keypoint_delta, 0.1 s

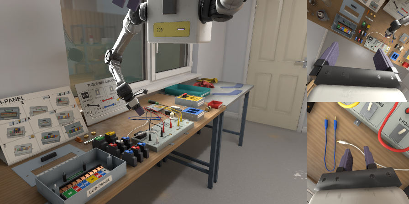R -79 437 1217, 56 83 8, 16 -1 -99, 32. L -93 -111 776, -42 89 15, 32 0 95, 94. Base. Camera 1336, 0 29 96, 100 0 0

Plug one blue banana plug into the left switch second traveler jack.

R514526544530476501527477501 L500500500 B500500500
